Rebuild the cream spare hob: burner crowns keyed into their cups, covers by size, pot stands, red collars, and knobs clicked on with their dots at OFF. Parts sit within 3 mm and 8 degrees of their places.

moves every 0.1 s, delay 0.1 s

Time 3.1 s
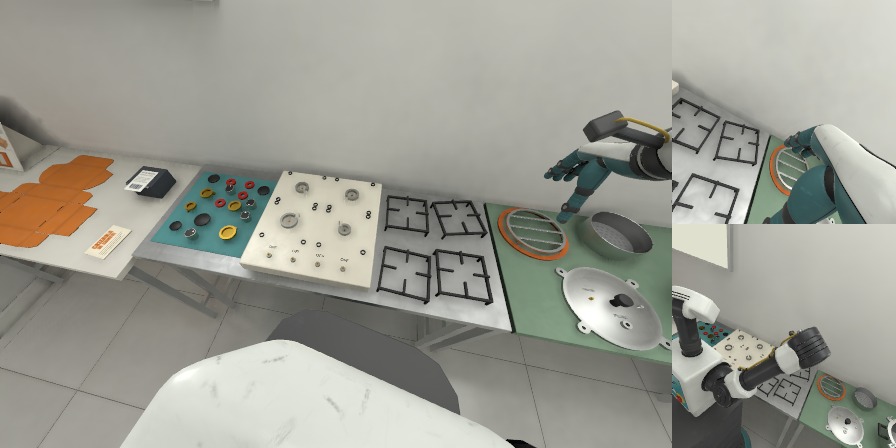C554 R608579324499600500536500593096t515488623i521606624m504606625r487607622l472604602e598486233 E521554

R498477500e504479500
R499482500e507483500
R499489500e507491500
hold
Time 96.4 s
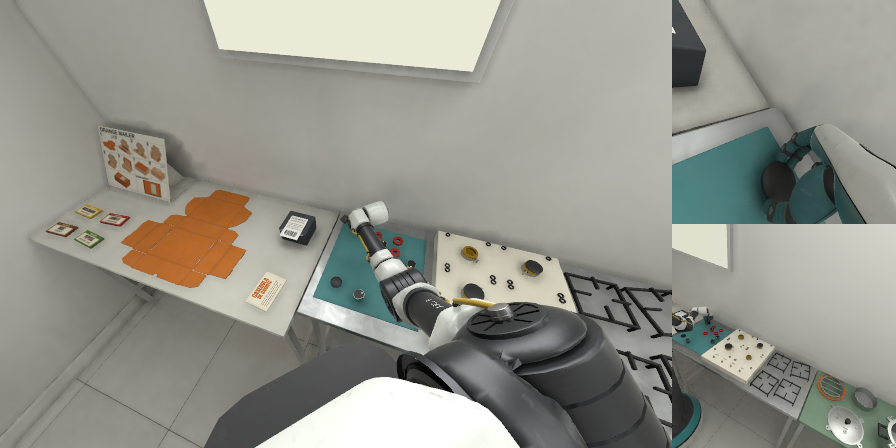C549 R529681402500600500487500599043t515517624i524576625m506576625r490540559l479539554e541619301 E474549

R537476484500523500500r500501497l500501498
R547474480500529500500
R556476475500534500500
R562477473500538500500r500501499l500501499
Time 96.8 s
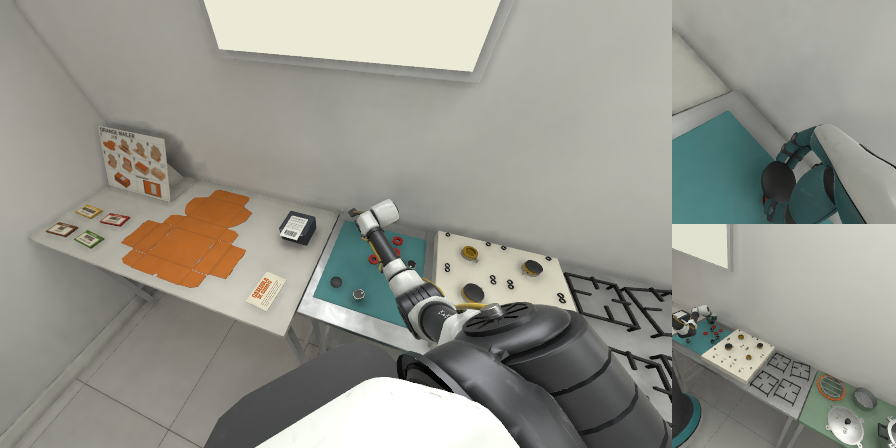C549 R544673396500600500520500598043t515517624i524575625m506576625r490541557l479540553e553623292 E474549

R565479472499541500500
R568481472499542500500
R568483472499542500500r500501499l500501499
R568485472499542499500
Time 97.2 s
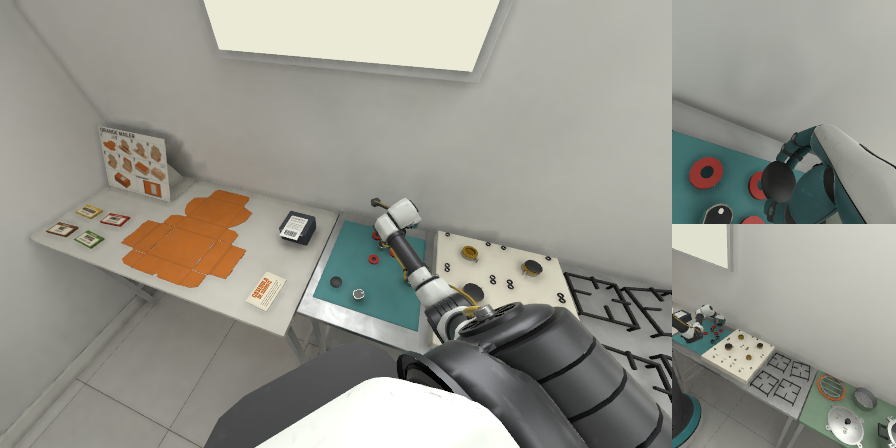C549 R569666386499600500567500574043t515517624i524575625m506576625r490541557l478541552e568621288 E474549

R569486472499543499500
R568488471499543500500
R569490471499542500500
R568492472499542500500
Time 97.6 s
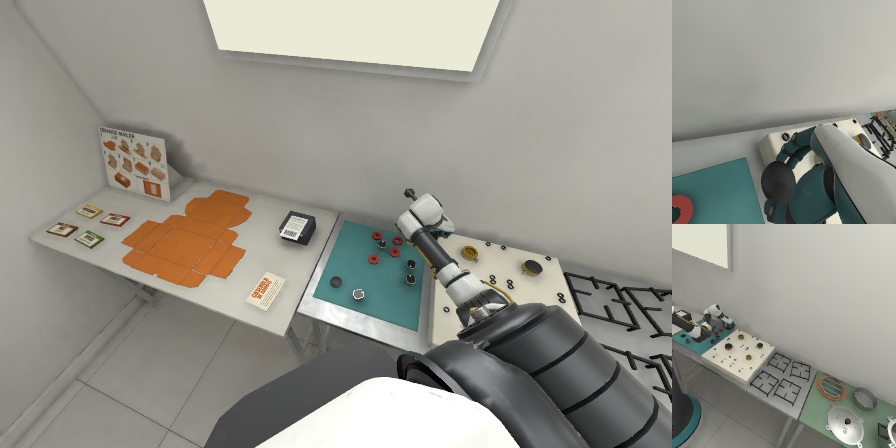C549 R599662374499600500598501520043t515517624i524575625m506576625r490542556l478542551e582613288 E474549

R563495474499539500500
R556498477499535500500
R545501480499528500500
R533502485499521499500
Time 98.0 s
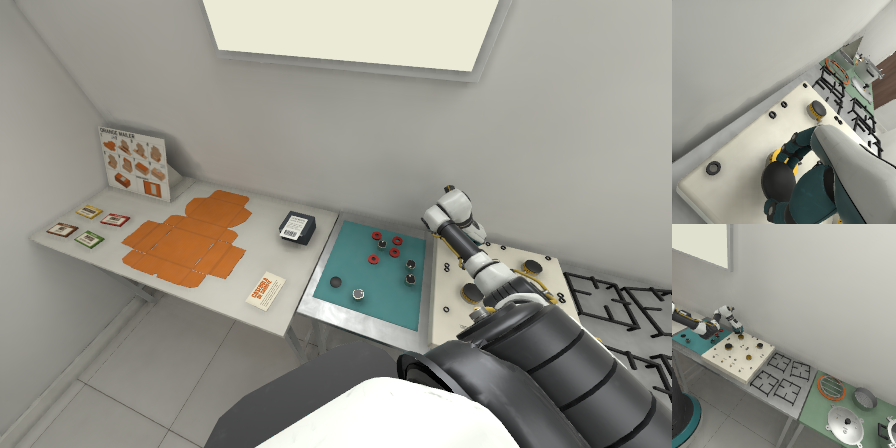C549 R617662367499600500598501480043t515517624i524575625m506576625r490542556l478542551e590605290 E474549

R519501491500513499500
R508500495500506499500
R502499498500502500500
R500499498
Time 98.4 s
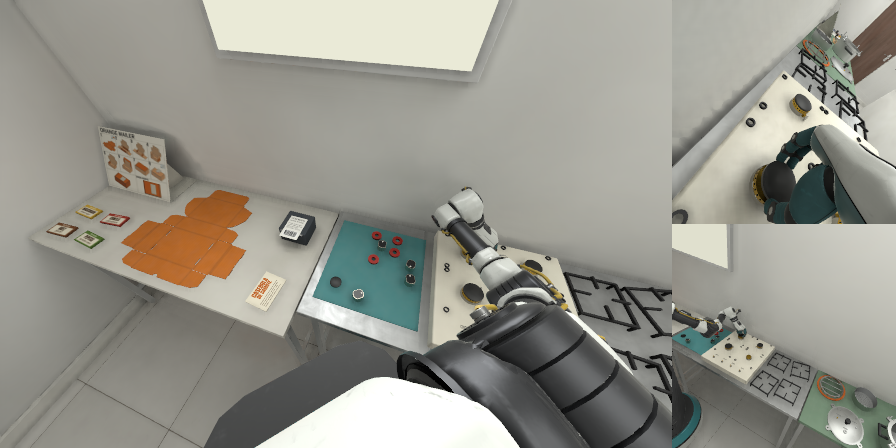C549 R623663365499600500595501468043t515517624i524575625m506576625r490542556l478542551e590604292 E474549

hold
hold
hold
R499499500500500499500
R499500500499500498500
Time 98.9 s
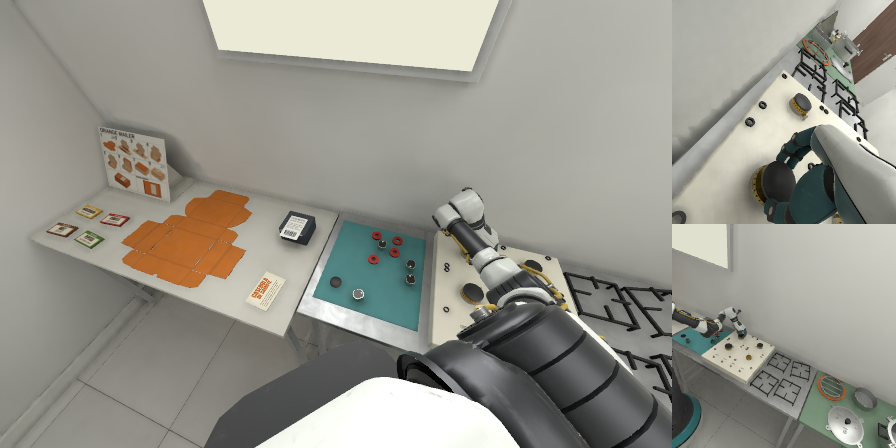C549 R623663365500600500595500468043t515517624i524575625m506576625r490542556l478542551e590604292 E474549

R498502500
R498502500
R499502500
R500502499
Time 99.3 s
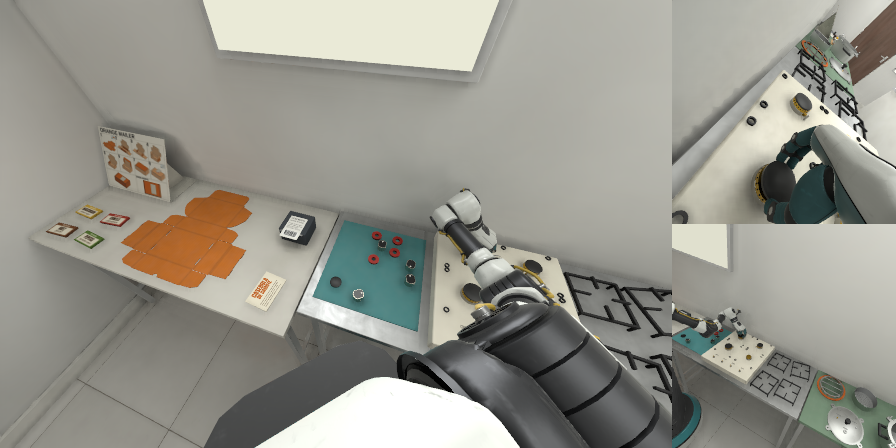C549 R623665365501600499595499469043t515517624i524575625m505576625r490542556l478542551e588605293 E474549

R499502499
R499502499
R499501499
hold
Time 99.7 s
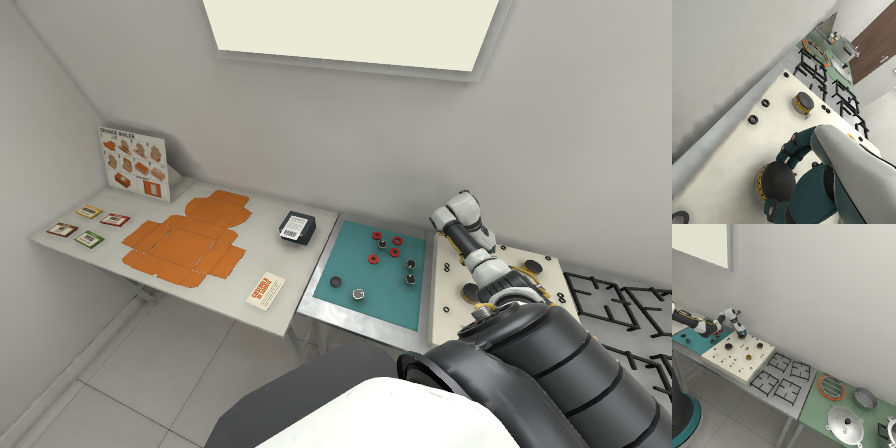C549 R623666365501600499595499469043t515517624i524575625m505576625r490542556l478542551e587606293 E474549

hold
R499498499t501517497i499491499m501491498r500501500
R499497499t500506500i499497500m500497500
Rt500499500i500501500m500501500r500499500
Rt500497500i500503500m499503500r500499500
Rt500496500i500505500m500505500
R499497499t500494500i500507500m500507500r500499504l501498502
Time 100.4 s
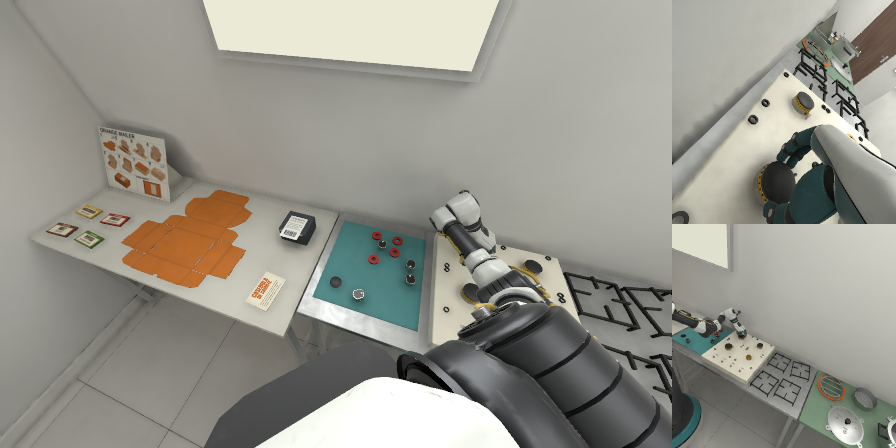C549 R623666365501600499595499469051t515513624i524580625m505580626r490542556l478542551e587606293 E474549

R499495499i500505500m501505500l501497503
R498492499500499500500t500498500m501502500r500499508l500499504
R493487498500496500500l500499503
R486484497500491500500l500500502
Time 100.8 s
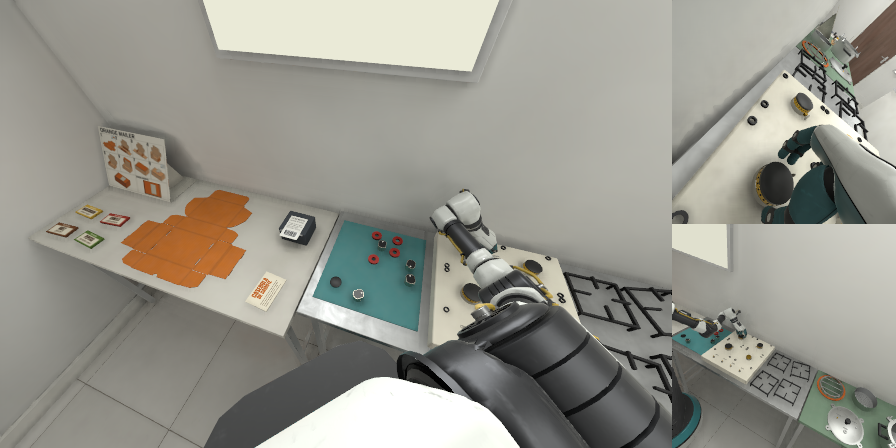C549 R622664365501600499595499470058t515510624i524583625m506584625r491540563l478540555e589605292 E474549

R475483495500482500500r500500502l500500502
R464485492500473500500l500500502
R453489490500465500500
R446494489500461501500l500500502
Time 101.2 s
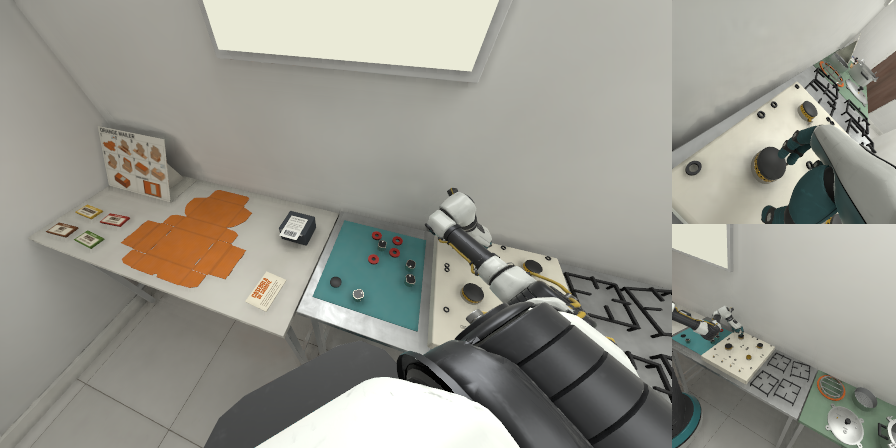C549 R610659363502600500600498502058t515510624i524583625m506583625r491540565l478539557e598602282 E474549

R442499489500459501500
R442502490500459501500l501500502
R442504490500458501500r499500501
R442505491500458501500
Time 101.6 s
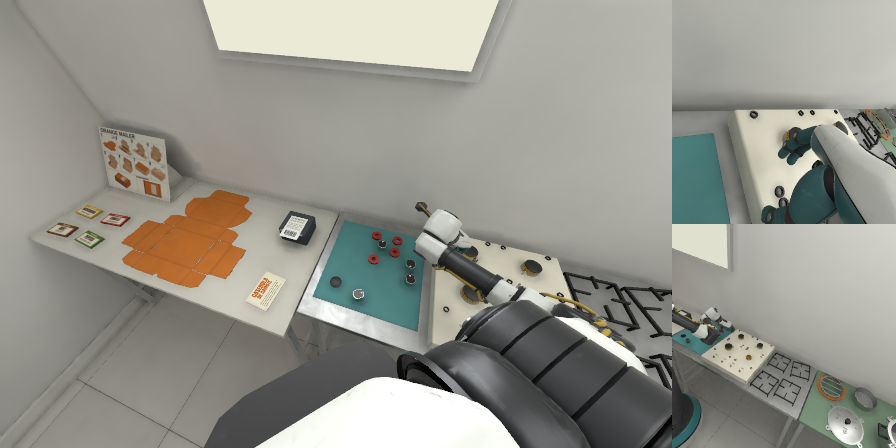C549 R586660358501600500581499559058t515510624i524583625m506583625r490540566l479539560e601603272 E474549

R442505491500458501500
R442506490500458501500
R445506491500460500500
R447506491500461500500
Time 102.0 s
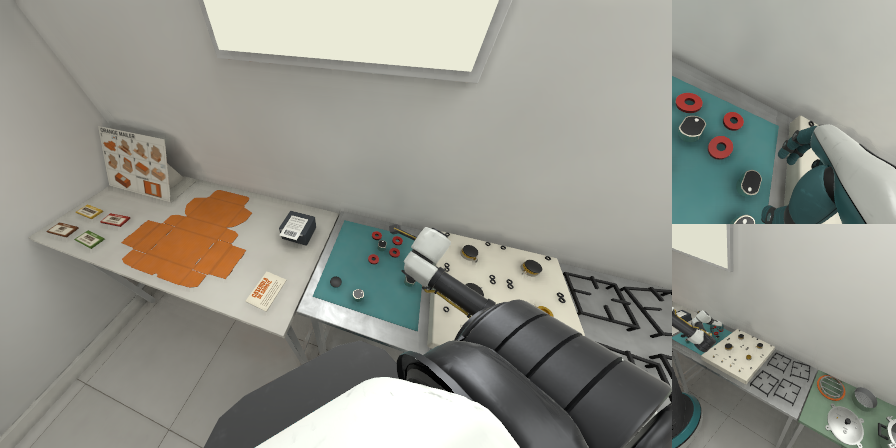C549 R567662355501600500544500590058t515510624i524583625m506583625r490540566l479539560e596610262 E474549

R445506492500460501500
R444507491501459501500
R442508491501458501500
R442508491500458501500
